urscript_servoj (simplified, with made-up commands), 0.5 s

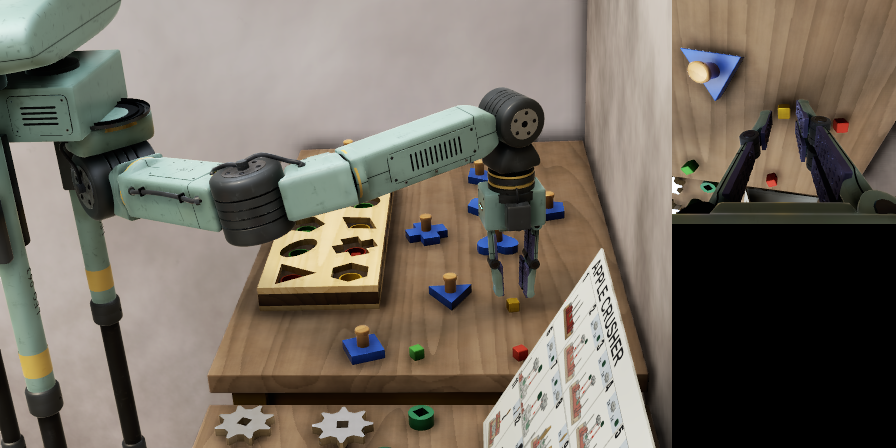R joints 46 98 -84 77 -83 97 -72, 821 -73 47, 0 0 -100, 97 23 0, 27. Torso joints 591. Base. Camera 830 -1421 751, -17 90 -41, 99 15 -8
servoj([0.7986, 1.7175, -1.4735, 1.3362, -1.4512, 1.6979, -1.2498])
rq_move(197)
set_torso([0.591])
set_base([0.000, 0.000, 0.0000])

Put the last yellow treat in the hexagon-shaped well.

servoj([0.8047, 1.6931, -1.4907, 1.3503, -1.4697, 1.6739, -1.2817])
rq_move(210)
